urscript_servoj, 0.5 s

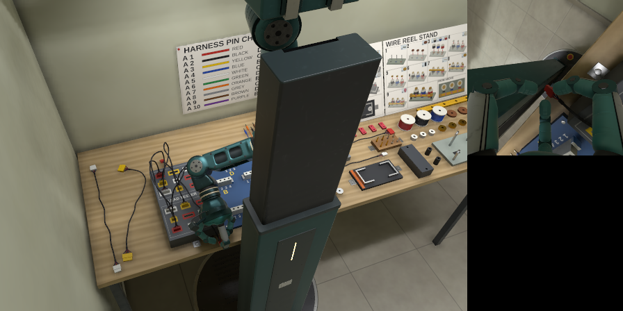R joints -77 -15 84 61 -94 65, -41 168 818, -42 -1 -91, 91 3 -42, 27, tips 0 -21 137, 19 11 136, -19 11 137. Torso joints 830. Base. Camera -630 386 1924, 61 -26 -75, -38 -93 2
servoj([-1.3390, -0.2594, 1.4603, 1.0690, -1.6361, 1.1276])
rq_move(209)
set_thumb([0.000, -0.021, 0.137])
set_index([0.019, 0.011, 0.136])
set_middle([-0.019, 0.011, 0.137])
set_torso([0.830])
set_base([0.000, 0.000, 0.0000])

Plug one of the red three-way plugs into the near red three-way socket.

servoj([-1.4743, -0.2219, 1.4392, 0.9435, -1.6262, 1.1269])
rq_move(208)
set_thumb([0.000, -0.022, 0.136])
